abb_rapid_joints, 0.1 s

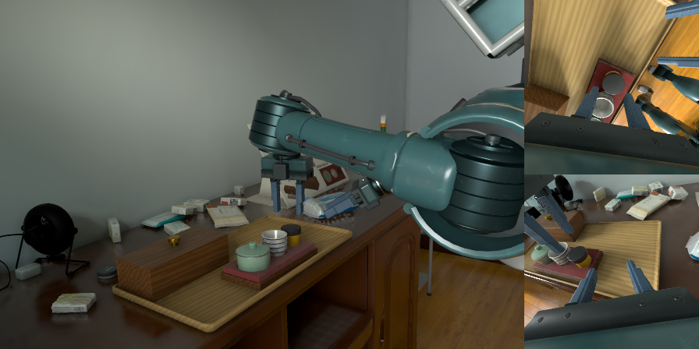R joints 100 69 -125 133 8 -38 -93, 467 -187 92, 77 37 -51, 41 -91 -4, 54. L joints 100 -4 -101 59 -75 84 -18, 514 -70 122, 1 -1 -100, -98 -18 -1, 46. Torso joints 324. Base. Camera -59 784 438, 59 -78 -22, -80 -59 -4
T_ROB_R: MoveAbsJ [100.0,68.8,-124.8,133.5,8.4,-37.8,-92.7], vmax, fine, tool0;
T_ROB_R: g_MoveTo 53.7;
T_ROB_L: MoveAbsJ [100.4,-4.0,-101.3,59.4,-74.9,84.3,-17.7], vmax, fine, tool0;
T_ROB_L: g_MoveTo 45.9;
Set_torso [323.7];
Set_base [0.0,0.0,0.0];

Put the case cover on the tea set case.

T_ROB_R: MoveAbsJ [103.2,68.8,-122.9,135.6,22.0,-46.7,-98.5], vmax, fine, tool0;
T_ROB_L: MoveAbsJ [101.3,2.0,-101.1,65.2,-76.3,80.2,-12.3], vmax, fine, tool0;
Set_torso [322.8];
